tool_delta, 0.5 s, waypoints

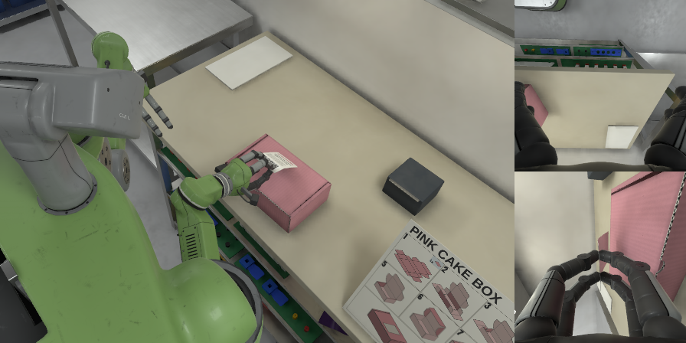R 42 916 726, 68 34 65, -25 94 -24, 0, tips 18 -7 146, 18 4 146, -18 5 146, -18 -6 146. L -299 921 920, 16 98 14, -65 0 76, 126, tips 18 101 127, 18 -102 129, -18 -101 129, -18 101 129. Base. Camera 1958, 2 79 61, 100 -2 0

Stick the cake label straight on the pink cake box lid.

R501517518t500510495i500486492m500485493r500516492 L500500500i500500500m500500500r500501500 B500500500
